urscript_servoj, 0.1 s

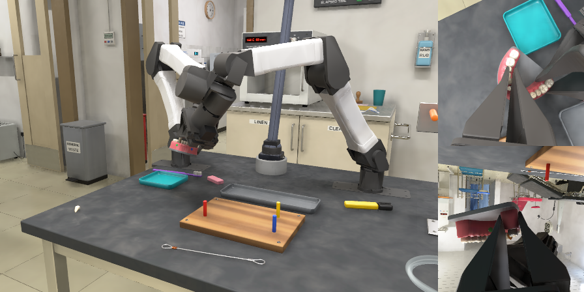R joints 60 -31 144 18 135 16, 284 -132 124, 88 11 -47, -25 94 -24, 17. L joints 45 37 62 60 52 100, 322 -152 172, -22 -64 -74, -78 57 -26, 6. Camera 1102 282 348, -90 -38 -23, -39 92 0
servoj([1.0535, -0.5393, 2.5158, 0.3194, 2.3558, 0.2818]) # right
rq_move(196) # right
servoj([0.7775, 0.6405, 1.0822, 1.0425, 0.9146, 1.7476]) # left
rq_move(236) # left

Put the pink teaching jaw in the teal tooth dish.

servoj([1.0535, -0.5421, 2.5164, 0.3194, 2.3558, 0.2818]) # right
rq_move(230) # right
servoj([0.7772, 0.6414, 1.0877, 1.0343, 0.9137, 1.7476]) # left
rq_move(246) # left
